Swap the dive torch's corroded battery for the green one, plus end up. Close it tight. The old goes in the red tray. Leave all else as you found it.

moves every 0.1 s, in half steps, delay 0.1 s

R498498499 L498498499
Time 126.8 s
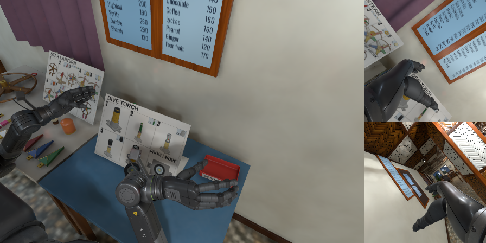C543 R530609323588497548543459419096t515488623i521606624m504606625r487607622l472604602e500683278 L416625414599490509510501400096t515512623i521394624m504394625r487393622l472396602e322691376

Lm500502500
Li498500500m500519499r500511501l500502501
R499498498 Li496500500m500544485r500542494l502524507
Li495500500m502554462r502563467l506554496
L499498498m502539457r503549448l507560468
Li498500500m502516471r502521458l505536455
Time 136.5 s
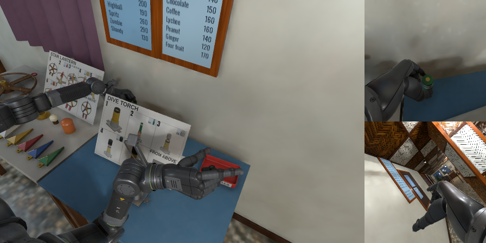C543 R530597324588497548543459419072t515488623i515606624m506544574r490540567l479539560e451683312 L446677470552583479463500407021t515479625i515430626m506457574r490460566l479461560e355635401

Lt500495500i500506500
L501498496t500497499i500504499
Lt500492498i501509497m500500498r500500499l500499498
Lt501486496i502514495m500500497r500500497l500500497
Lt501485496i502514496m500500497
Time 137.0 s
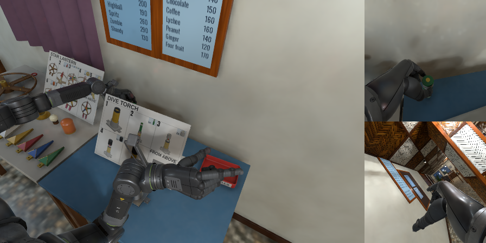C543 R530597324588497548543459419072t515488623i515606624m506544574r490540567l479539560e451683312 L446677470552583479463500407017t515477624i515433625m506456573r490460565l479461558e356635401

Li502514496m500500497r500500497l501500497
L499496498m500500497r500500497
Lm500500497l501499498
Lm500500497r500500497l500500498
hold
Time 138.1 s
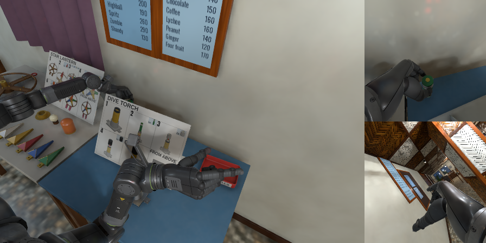C543 R530597324588497548543459419072t515488623i515606624m506544574r490540567l479539560e451683312 L441670467549583474454500411016t515476624i516433625m506456563r490459557l479460552e349633403

L416436446501538498500
L409438442500532500500r500498499l500499499e405486497
L406442437500522500500e398484493
L404446436498514499500e396484486
L406452429498510499500
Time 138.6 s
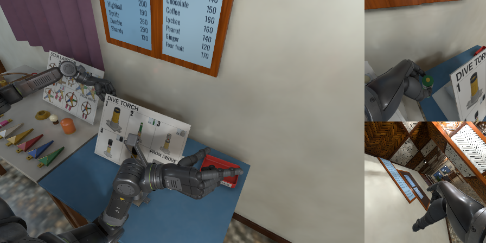C543 R530597324588497548543459420072t515488623i515606624m506544574r490540567l479539560e451683312 L420656454541583463432501426017t515476624i516433625m506455562r490457556l478458551e326630403

L415456421498508499500
L433468403
L461482391498504501500
L492498379t503485497
L520512381e464496481
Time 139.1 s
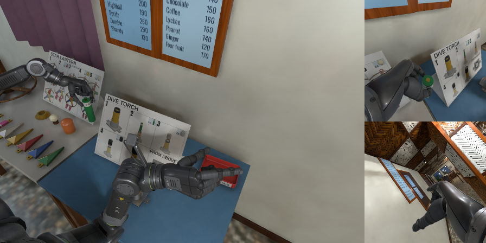C543 R529596324588497548542459420072t515488623i515606624m506544574r490540567l479539560e451683312 L402648433539583461428501430017t515476624i516433625m506455562r490457556l478458550e301628395

L537524382e482502489
L544528384e499506498
L546528384
L548528385
L548526387
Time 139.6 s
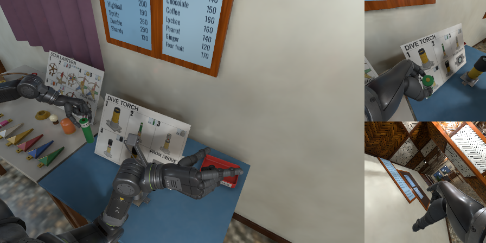C543 R530597324588497548542459420072t515488623i515606624m506544574r490540567l479539560e450683312 L410653405538583460428500431017t516476624i516433625m506455562r490457556l478458550e297629392

L546526386500502500500
L540532399
L531542422
L521554450
L509562476
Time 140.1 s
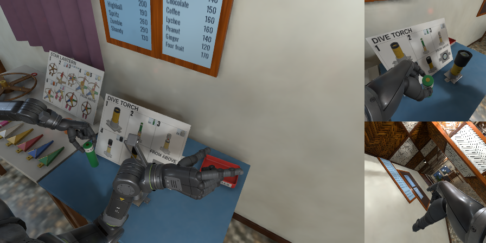C543 R530597323588497548543459419072t515488623i515606624m506544574r490540567l479539560e451683312 L420662381538583460427500431017t516476624i516433625m506455562r490457556l478458550e307637395

L502558492
L499548498e493518490
L501534498e495510494
L500526500
L500518500t501493499i501507499
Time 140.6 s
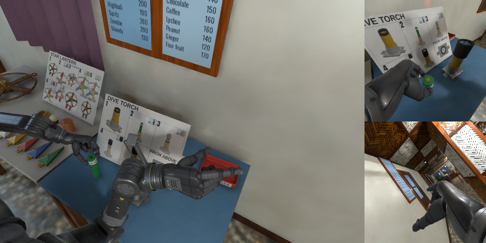C543 R530597324588497548543459419072t515488623i515606624m506544574r490540567l479539560e451683312 L421675377538583460427500431017t516476624i516433625m506455562r490457556l478458550e307643393

L499510498t499500500i500501500
Lt500501500i500499500
Lt500501500i500499500
Lt500502500i500498500
Lt500503500i500498500
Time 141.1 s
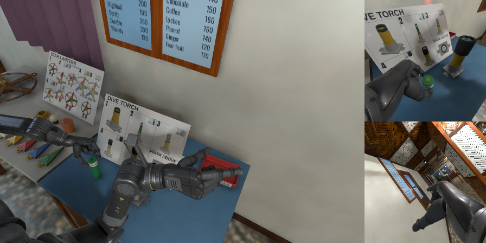C543 R530597323588497548543459419072t515488623i515606624m506544574r490540567l479539560e451683312 L421678378538583460427500431019t516478625i516431626m506455562r490457556l478458550e307645392

Lt500508500i500491500m500501504r500502504l500501503
Lt500512500i500486500m500501506r500501504
Lt500511500i500488500m500500506r500502507l501502506
Lm500500506r500500504l501501503
Lm500500506r500499503
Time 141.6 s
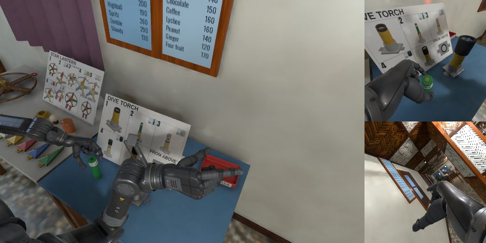C543 R530597323588497548543459419072t515488623i515606624m506544574r490540567l479539560e451683312 L421678377538583460427500431037t515489625i516417626m506456568r490459560l478460554e307645392

Lr500500502l500500502
L498488501r500500502
L493470508i499499500m500500501
L487450515r500501501l500500502
L482440518r500501501
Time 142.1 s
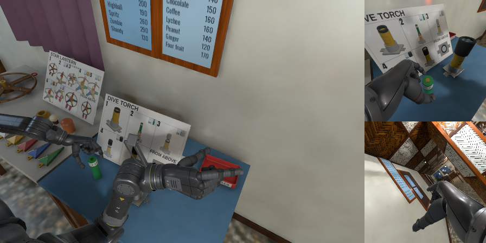C543 R530597324588497548543459419072t515488623i515606624m506544574r490540567l479539560e451683312 L421676378538583459427500431041t516492625i515415626m506456574r490459565l478460558e306643393

L480432517l501500501
L485426514
L488414511r500500501
L492404506
L494398505e508450515
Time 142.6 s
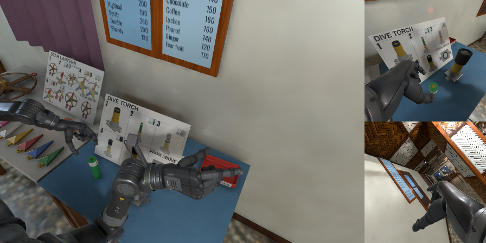C543 R530597324588497548542459419072t515488623i515606624m506544574r490540567l479539560e451683312 L417659382538583460427500431042t516492625i515415626m506456574r490460566l479460559e303634395

L497398503e510450515
L497412503
L498436501500500500500
L498460501
L500480500
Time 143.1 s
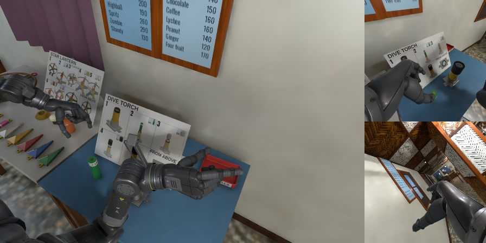C543 R530597323588497548542459419072t515488623i515606624m506544574r490540567l479539560e450683312 L416638384538583460427500431042t516492625i515415626m506456574r490460566l479460559e305624398

L501492498
hold
hold
hold
Lt499502500i501497500m500500504
Lt499508501i504490501m499498521
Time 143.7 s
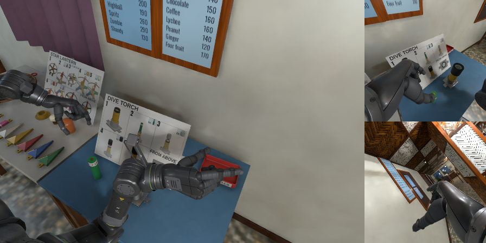C543 R530597324588497548543459419072t515488623i515606624m506544574r490540567l479539560e450683312 L416635384538583460427500431042t516492625i515415626m506456574r490460566l479460559e306623398

Lt500515500i505484500m499478542
Lt500516498i506485498m500445543
Lt500511498i506491498m501448527
Li504496499m501462507
Lm501484500
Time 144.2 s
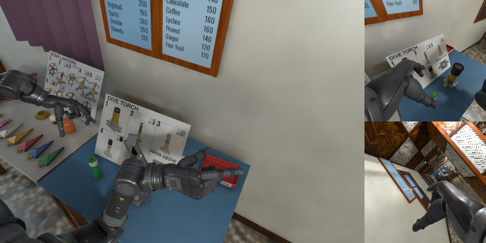C543 R530597324588497548543459419072t515488623i515606624m506544574r490540567l479539560e450683312 L416635384538583460427500431091t515510624i522398625m505410626r490460566l479460559e306623398

hold
hold
B499495500
B496485500
B492470500
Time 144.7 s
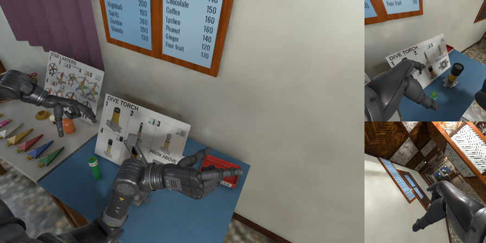C543 R530596324588497548542458420072t515488623i515606624m506544574r490540567l479539560e451683311 L416635384538583460427500431096t515512623i524394624m506394626r490460566l479460559e306623398

B489457500
B486446500
B485440500
B484438499
B485440499
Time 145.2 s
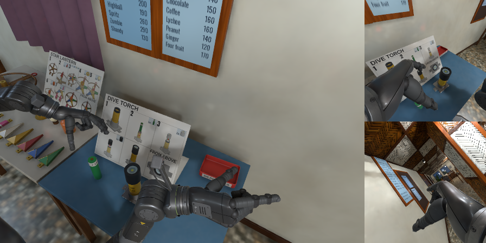C543 R547597307588497548542459419072t515488623i515606624m506544574r490540567l479539560e468683295 L433635367538583460427500431096t515512623i524394624m506394626r490460566l479460559e324623382

B486445500
B488454500
B491466500
B495479500
L493500504
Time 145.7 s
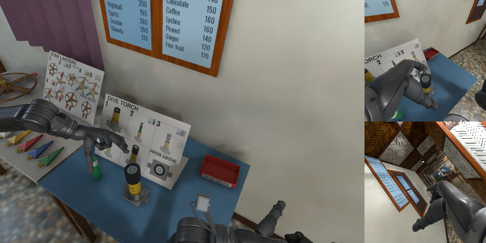C543 R567597288588497548543459419072t515488623i515606624m506544574r490540567l479539560e487683277 L453635348538583460427500431096t515512623i524394624m506394626r490460566l479460559e343623363

hold
hold
hold
hold
hold
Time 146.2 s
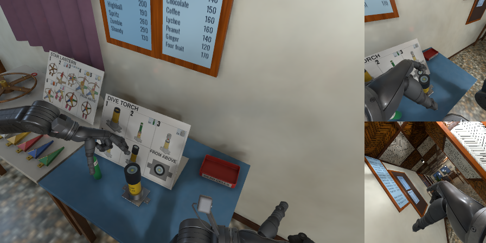C543 R567596288588497548542458420072t515488623i515606624m506544574r490540567l479539560e488683276 L453635348538583459427500431096t515512623i524394624m506394626r490460566l479460559e344623362

hold
hold
hold
hold
hold
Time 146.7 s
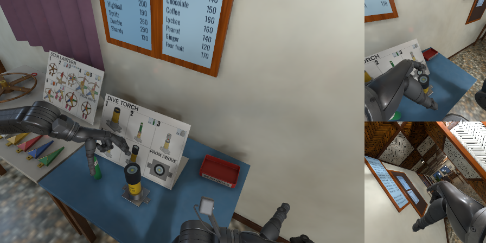C543 R568597287588497548542459419072t515488623i515606624m506544574r490540567l479539560e489683276 L454635348538583460427500431096t515512623i524394624m506394626r490460566l479460559e344623362

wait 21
R510514509498494501500t500505501i500495501e514512475 L506502500505504504500t500490502i500506501m500505500
R518532524493486504500t500511502i500490502e533522445 L512508503511510505500i500511501m500511500
R531556543488476507500t500512501i500488501e557532406 L521514508518516509500t500492501i500511501m500511500
R537568552485470510500t500512500i500487500e572528383 L524518511523520513500t500496500i500504500m500504500
R539576557482466511500t500510500i500490500e579518371 L528520512527522516500t500497500i500502500m500504500
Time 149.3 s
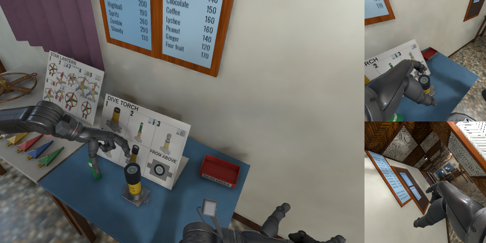C543 R570602292584500555550456425057t515498625i515595626m506544574r490540567l479539560e494686267 L455637349533587463424502435083t515503625i524405626m506404626r490460566l479460559e347623363

R535574558482466511500t500504500i500496500r500500499e559508390 L528520512527524514500t500499500i500499500m500501500
R526568553482464511500t500514500i500486500m500500497r500500497l500500498 L526522512527524514500t500494501i500503500m500504500r500500498l500500499
R516562551482464511500t500501500i500499500m500499500r500500499l500499500 L525524514527524514500t500499500i500499500m500500499r500501500l500501500
R507554546483464509500t500508499i500492499m500500499r500500499l500500499 L525524514527524516500t500495500i500502500m500503499r500500499l500500499
R500550542483466509500t500496500i500506500m500500501r500500501l500500501 L525522514527524514500t500502499i500500499m500499500r500500501l500500501
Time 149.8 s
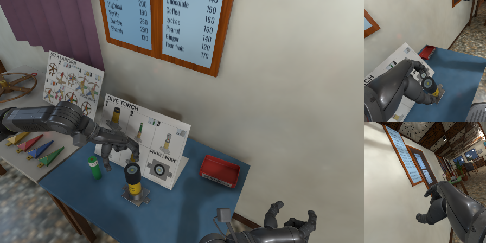C543 R578621307564517575572452450034t515512625i515579626m506544573r490540565l479539559e507689243 L462643353515596479412504453075t515498625i524407626m506408625r490460565l479461559e359622367

R490544535483466509500e536486440 L524520511525522514500t500499500i500501500m500502500
R480540532480464511500t500495500m500500501 L522520511524520511500t500502500m500499501
R471532527481464509500 L515516506520516510500m500499500
R462526522483464509500 L510510503514512508500m500499500
R451522517483466509500 L504504501507506504500
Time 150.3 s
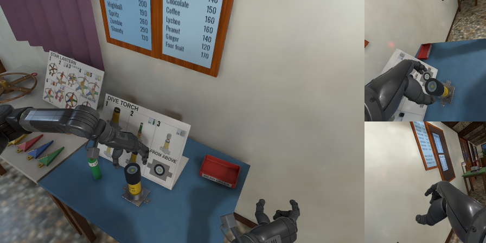C543 R574633317538534586586454480041t515508625i515585626m506543574r490540566l479539559e515685229 L467649357502600497405501470075t515498625i524408626m506408626r490460566l479461560e368621369

R442516514482466511500
R436514511480464511500
R433510509480464511500e542460456 L498498499
R433510508482464511500e540458462
R433508509483464509500e538460469
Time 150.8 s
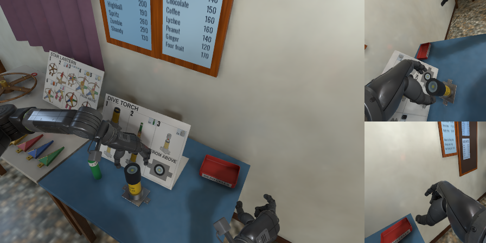C543 R560638320509550586591461513041t515508624i515585626m506543574r490540566l479539559e524678218 L468650357500600500404500472075t515498625i524408626m506408625r490460566l479461560e370621369

R433510509483464509500e536462477
R430508511483464509500e536462485
R430510511482466511500e535462494
R432510511482466511500e534464499
R432510511480464511500
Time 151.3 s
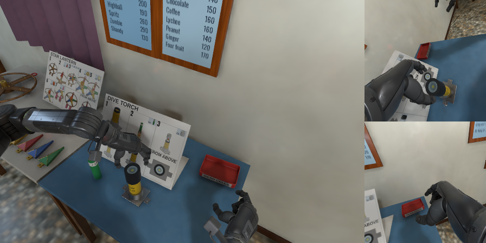C543 R542642323480561576585473544041t515508624i515585626m506543574r490540566l479539559e532669213 L468650357500600500404500472075t515498625i524408626m506408625r490460566l479461560e370621369

R432510511483464509500
R432512511483464509500
R432512513483466509500
R434510512483466509500
R438510511483468509500
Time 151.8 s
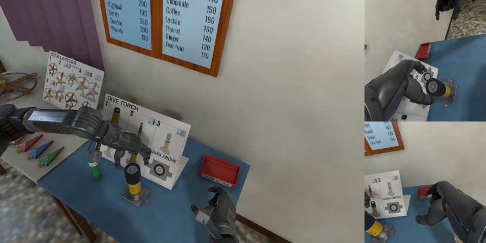C543 R525645325454569557570488570041t515508624i515585626m506543574r490540566l479539559e539662217 L468650357500600500404500472075t515498625i524408626m506408625r490460566l479461560e370621369

R450506508487476509500
R463504506490482505500
R479500502
hold
hold
